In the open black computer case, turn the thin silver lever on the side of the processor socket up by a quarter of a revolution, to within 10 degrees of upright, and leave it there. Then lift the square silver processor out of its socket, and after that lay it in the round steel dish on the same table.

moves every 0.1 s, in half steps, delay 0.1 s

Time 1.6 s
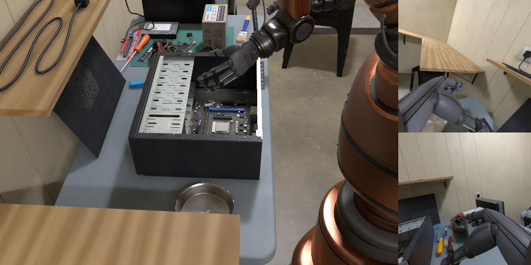C544 R558674565427544447436483575081t513490603i518589604m503590605r489590602e633593547 L497635440410538523522494597081t513510603i518411604m503411605r489410602e544546437

hold
Lt506497501i500497499m500499500
Lt531478501i501492497m500492499r500497499
Lt549452489i503479488m500481496r499489496
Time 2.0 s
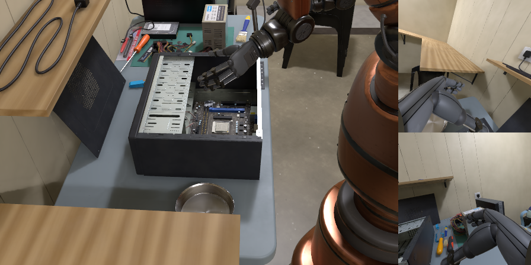C544 R558674565427544447436483575081t513490603i518589604m503590605r489590602e633593547 L497635440410538523522494597081t516509604i518410604m503410605r489410602e544546437

Lt544430472i504473481m500470487r497477487
Lt512423460i504476481m500471483r496474483
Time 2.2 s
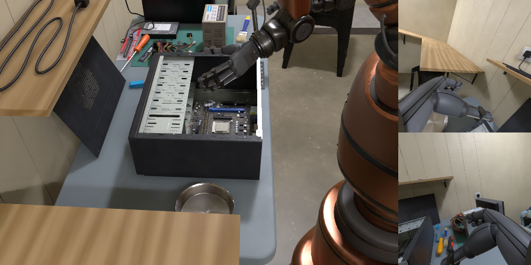C544 R558674565427544447436483575081t513490603i518589604m503590605r489590602e633593547 L497635440410538523522494597072t551483601i519398598m503398603r489403600e544546437

Lt490444468i502486486m500483489
Li501497497m500492493r498492493
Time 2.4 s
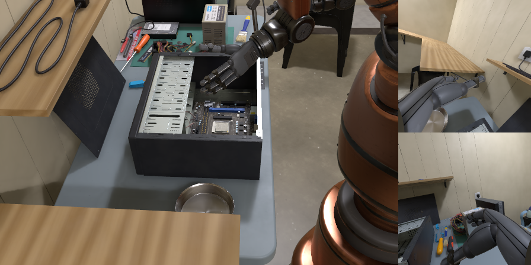C544 R558674565427544447436483575081t513490603i518589604m503590605r489590602e633593547 L497635440411538523522494597040t566433573i522382585m503378592r486385589e544546437

Lt489491497i501500500r499497497
Lt494501505i501508507m500523514r500509507
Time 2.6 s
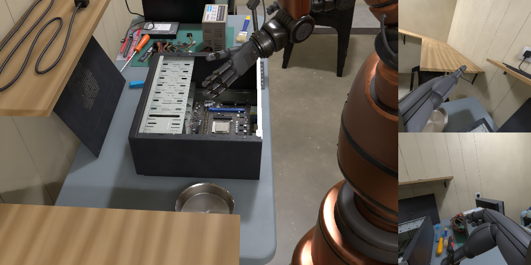C544 R558674565427544447436483575081t513490603i518589604m503590605r489590602e633593547 L497635440410538523522494597026t553417564i522381584m503375589r485381585e544546437

Lt491508510i502516513m501570511r503549517
Lt485514513i501523516m501589478r506583495
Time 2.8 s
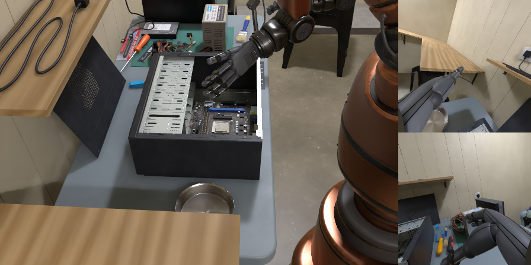C544 R558674565427544447436483575081t513490603i518589604m503590605r489590602e633593547 L497635440411538523522494597019t550417567i523385588m503386597r485386589e544546437

Lt481515510i501517511m501568454r506576461
Lt484512506i500511506r504542449
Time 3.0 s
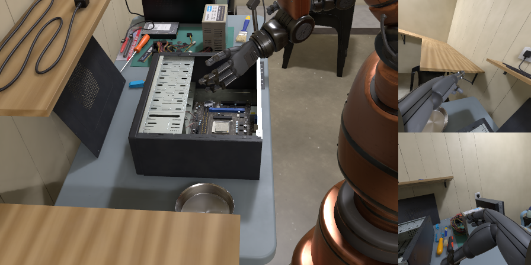C544 R558674565427544447436483575081t513490603i518589604m503590605r489590602e633593547 L497635440411538523522494597000t540425576i524399598m504455590r489446596e544546437

Lt491506503i500506502
Lt497502501i500503501m500500494
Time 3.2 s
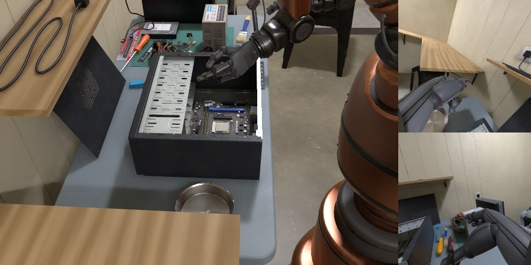C544 R558674565427544447436483575081t513490603i518589604m503590605r489590602e633593547 L497635440411538523522494597000t529432579i524405601m504467560r492469556e544546437

Lt499502501m500499495r500499496
Lt500501499e509496511
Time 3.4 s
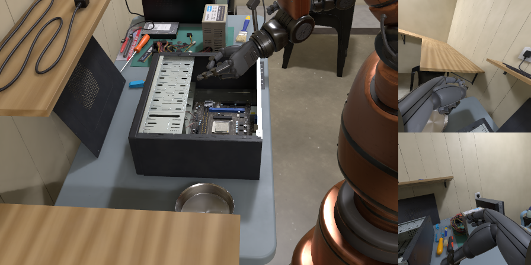C544 R558674565427544447436483575081t513490603i518589604m503590605r489590602e633593547 L497635440411538523522494597000t528433580i524408602m504467557r492469551e544546437

Le523492530
Le533490543
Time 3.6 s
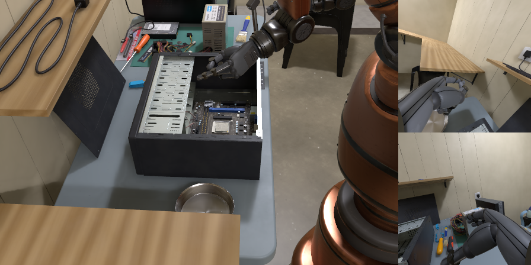C544 R558674565427544447436483575081t513490603i518589604m503590605r489590602e633594547 L497636440411539523522494597000t528434580i524407602m504466554r492468549e546545440

Le538492549
R502498499 Le539494551
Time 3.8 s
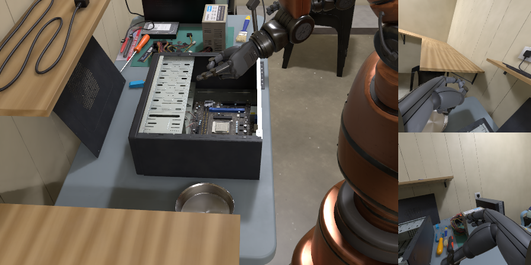C544 R558674565427544447436483575081t513490603i518589604m503590605r489590602e633594547 L497635440411538523522494597000t528434579i524407602m504466554r492468549e550544445

Le542498554
Le546502556
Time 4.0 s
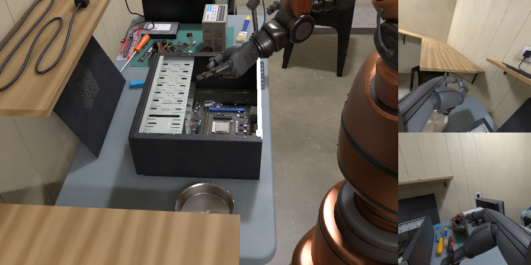C544 R558674565427544447436483575081t513490603i518589604m503590605r489590602e633593547 L497635440411538523522494597000t528434579i524407602m504466554r492468549e552544448

L501500502e550506558
Le553512558
